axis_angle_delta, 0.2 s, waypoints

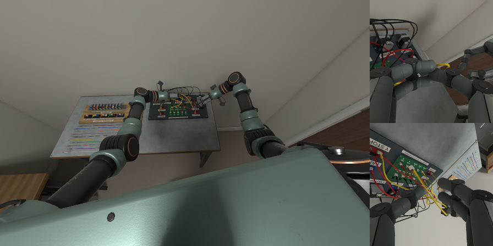R 581 -217 222, 15 69 -71, -59 63 50, 19, tips 0 -19 145, 12 17 146, -12 17 147. L 661 -98 231, 22 -89 -40, -66 -44 61, 0, tips 0 5 130, 12 -3 131, -12 -3 131. Base. Camera 122 -17 812, 49 -11 -86, -22 -98 0

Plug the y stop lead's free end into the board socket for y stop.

right position: -0.1 0.0 0.1; gripper: 1.9; thumb: 0.0 0.0 0.0; index: 0.0 0.0 0.0; middle: 0.0 0.0 0.0
left position: -0.1 0.0 0.0; thumb: 0.0 -1.4 -1.1; index: 0.0 1.2 -0.8; middle: 0.0 1.2 -0.9
base: 0.0 0.0 0.0
